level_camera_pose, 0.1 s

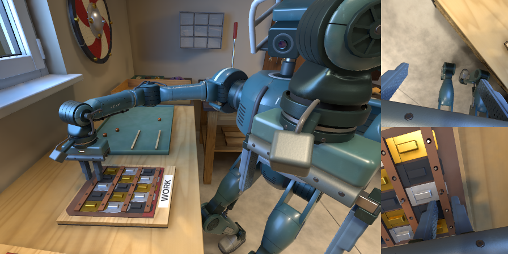R -290 407 446, 0 100 -1, -100 0 2, 23. L 125 205 167, 0 100 0, -58 0 82, 110. Base. Camera 455, 1 46 89, 100 -2 0
R428602362500600499400500502023 L531551292500600500442500582110 B500500500

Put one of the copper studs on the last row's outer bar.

R427596364500600499400500502027
